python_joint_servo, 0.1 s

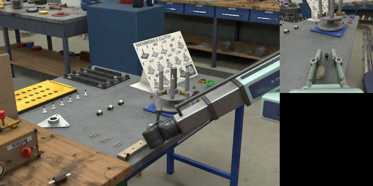R joints -49 65 111 112 -67 -100 -60, 565 274 37, 47 -84 -27, -87 -49 0, 26. Torso joints 701. Base. Camera -333 1516 795, 59 -72 -36, -78 -62 -2
arm.servo_j([-0.851, 1.130, 0.111, 0.112, -1.172, -1.742, -1.046])
arm.gripper.move(0.026)
torso.move(0.701)
base.move(0.000, 0.000, 0.000)

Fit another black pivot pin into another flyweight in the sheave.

arm.servo_j([-0.850, 1.132, 0.111, 0.112, -1.168, -1.742, -1.054])
arm.gripper.move(0.000)
